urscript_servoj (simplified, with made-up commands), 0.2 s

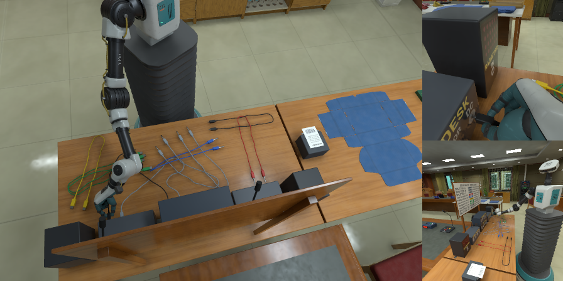R joints 20 32 46 -23 -56 137, 449 -675 54, 52 -31 -79, -51 -86 0, 2, tips 16 35 124, 16 59 125, 7 45 63, -10 43 56, -22 42 50. Torso joints 433. Base. Camera 845 -591 1231, -27 37 -89, 70 71 8
servoj([0.3533, 0.5509, 0.8074, -0.4049, -0.9690, 2.3931])
rq_move(249)
set_thumb([0.016, 0.035, 0.124])
set_index([0.016, 0.059, 0.125])
set_middle([0.007, 0.045, 0.063])
set_ring([-0.010, 0.043, 0.056])
set_little([-0.022, 0.042, 0.050])
set_torso([0.433])
set_base([0.000, 0.000, 0.0000])

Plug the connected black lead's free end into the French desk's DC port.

servoj([0.3591, 0.5507, 0.7998, -0.4074, -0.9643, 2.3930])
rq_move(254)
set_thumb([0.019, 0.050, 0.119])
set_index([0.019, 0.044, 0.120])
set_middle([0.007, 0.045, 0.062])
set_base([0.000, 0.000, 0.0002])
